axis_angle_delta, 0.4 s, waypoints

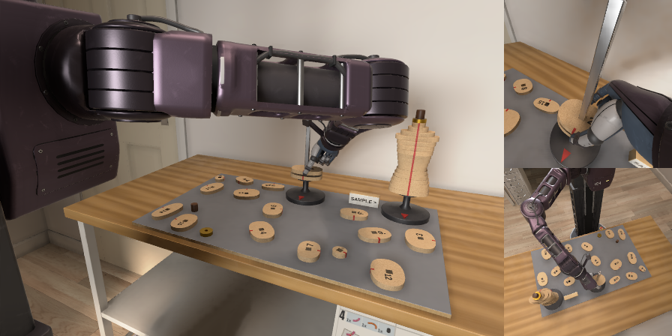R 600 -246 96, -3 47 -88, 100 6 0, 38, tips 13 5 105, 12 72 105, 5 38 53, -8 36 47, -18 35 42. Base. Camera -207 -421 360, 87 37 -31, 39 -92 -1

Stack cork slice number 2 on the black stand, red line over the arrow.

position: 0.0 0.0 -0.4; rotation: -0.37 -0.92 0.15 0.1; gripper: 5.1; thumb: 0.0 -0.8 0.0; index: 0.0 1.0 0.0; middle: 0.0 -0.1 0.5; ring: 0.0 0.0 0.3; little: 0.0 -0.1 0.3
base: 0.0 0.0 0.0
